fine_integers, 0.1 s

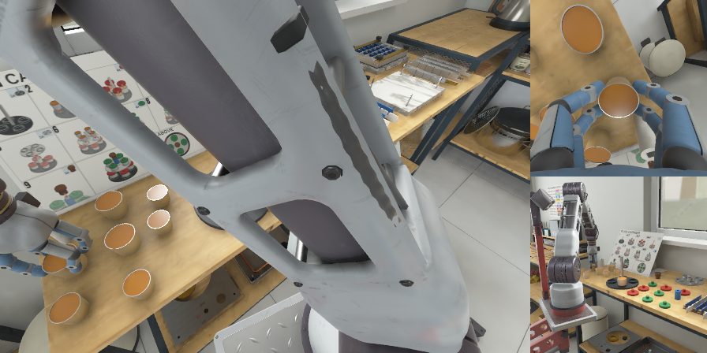R 613 438 40, -1 0 -100, 27 96 0, 38, tips 19 -27 146, 18 27 146, -18 26 146, -18 -26 146. Base. Camera 304 159 462, 62 -26 -74, -39 -92 0
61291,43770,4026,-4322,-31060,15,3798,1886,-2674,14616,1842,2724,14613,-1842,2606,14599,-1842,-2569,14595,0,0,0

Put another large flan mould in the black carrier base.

61277,42469,6826,-4728,-31000,14,2281,1857,-1799,14401,1842,1603,14374,-1842,1592,14373,-1842,-1570,14371,11,-24,4
